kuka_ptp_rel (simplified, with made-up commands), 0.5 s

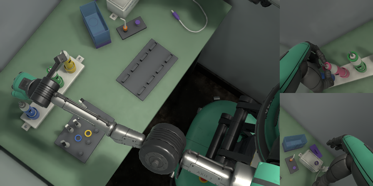R joints 66 27 -21 96 34 -109 22, 575 -223 354, 0 0 -100, 100 0 0, 96, tips 15 -12 123, 21 106 124, 4 106 125, -13 107 122, -28 104 102. L joints 85 3 -33 13 34 -56 3, 752 185 160, -4 -4 -100, -100 4 4, 9, tips 17 -29 106, 18 -63 108, 7 -43 69, -10 -41 61, -22 -40 56. Torso joints 284. Base. Camera 344 348 1309, 9 -24 -97, -91 -42 2

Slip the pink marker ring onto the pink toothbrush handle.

R: PTP_REL {A1 0.02, A2 -0.02, A3 -0.03, A4 -0.07, A5 -0.02, A6 0.03, A7 -0.02}
L: PTP_REL {A1 0.71, A2 -0.76, A3 0.21, A4 -2.50, A5 0.18, A6 1.38, A7 -0.83}
L: GRIP(6.5)
